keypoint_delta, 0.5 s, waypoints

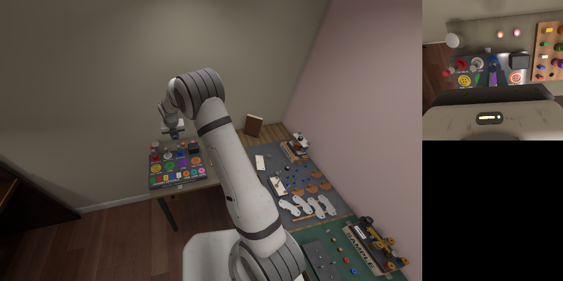R -192 647 632, -4 98 17, 97 0 23, 14. Base. Camera 1528, 0 73 69, 100 0 0

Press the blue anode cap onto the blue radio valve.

R507503489515500502487500496 B500500500
